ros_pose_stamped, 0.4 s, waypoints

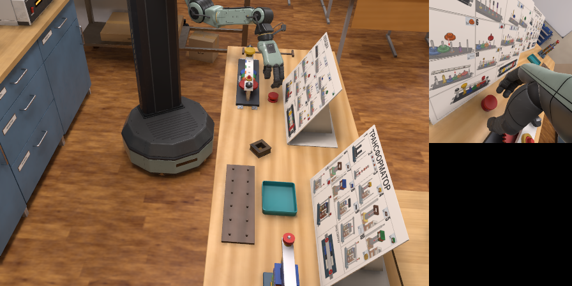R 730 226 88, -1 0 -100, 99 -17 -1, 59, tips 20 17 149, 31 95 150, 8 95 149, -13 48 80. Base. Camera 1962 -674 1053, -67 34 -66, 44 90 2
pose: {position: {x: 0.7298, y: 0.2256, z: 0.0881}, orientation: {x: -0.764, y: -0.645, z: 0.005, w: 0.004}}
gripper: {position: 0.0590}
thumb: {thumb_x: 0.0200, thumb_y: 0.0169, thumb_z: 0.1487}
index: {index_x: 0.0307, index_y: 0.0949, index_z: 0.1497}
middle: {middle_x: 0.0081, middle_y: 0.0952, middle_z: 0.1493}
ring: {ring_x: -0.0133, ring_y: 0.0482, ring_z: 0.0797}
base: {forward: 0.0000, left: 0.0000, turn_left: 0.000}

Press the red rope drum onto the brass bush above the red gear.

pose: {position: {x: 0.7592, y: 0.2235, z: 0.0671}, orientation: {x: -0.790, y: -0.613, z: -0.001, w: 0.001}}
gripper: {position: 0.0591}
thumb: {thumb_x: 0.0201, thumb_y: 0.0164, thumb_z: 0.1487}
index: {index_x: 0.0307, index_y: 0.0953, index_z: 0.1497}
middle: {middle_x: 0.0080, middle_y: 0.0960, middle_z: 0.1492}
ring: {ring_x: -0.0133, ring_y: 0.0480, ring_z: 0.0800}
base: {forward: 0.0001, left: 0.0000, turn_left: 0.000}
